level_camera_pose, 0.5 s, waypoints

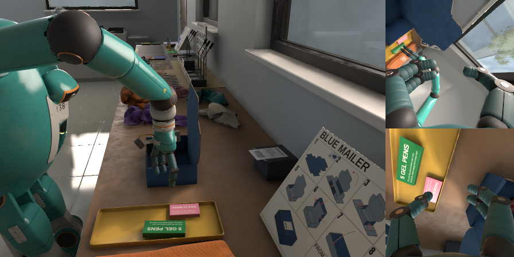R -79 473 797, 0 100 0, -47 0 88, 66, tips 0 -42 145, 12 41 147, -12 42 147. L -178 271 1179, 77 8 -63, 45 -77 46, 46, tips 0 32 130, 12 -31 131, -12 -31 131. Base. Camera 576, 0 38 93, 100 0 0
R480618449500600500453500588066t500500500i500500500m500500500 L456568545577508437545423546046t500500500i500500500m500500500 B500500500

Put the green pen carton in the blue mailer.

R478624420500600499500501600067
